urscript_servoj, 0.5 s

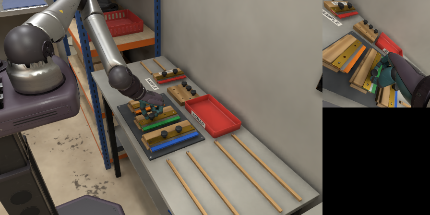R joints -52 83 -52 134 156 64 -108, 406 -7 904, 0 0 -100, 100 0 0, 13, tips 15 27 125, 15 66 126, 6 45 69, -10 41 62, -22 41 56. Torso joints 838. Base. Camera 76 -731 1552, 36 71 -61, 89 -46 0
servoj([-0.9113, 1.4573, -0.9034, 2.3413, 2.7259, 1.1108, -1.8801])
rq_move(220)
set_thumb([0.015, 0.027, 0.125])
set_index([0.015, 0.066, 0.126])
set_middle([0.006, 0.045, 0.069])
set_ring([-0.010, 0.041, 0.062])
set_little([-0.022, 0.041, 0.056])
set_torso([0.838])
set_base([0.000, 0.000, 0.0000])

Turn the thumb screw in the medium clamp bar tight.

servoj([-0.9119, 1.4562, -0.9034, 2.3404, 2.7251, 1.1081, -1.8785])
rq_move(239)
set_thumb([-0.002, 0.033, 0.124])
set_index([0.031, 0.060, 0.125])
set_middle([0.006, 0.045, 0.068])
set_ring([-0.010, 0.041, 0.063])
set_base([0.000, 0.000, 0.0001])
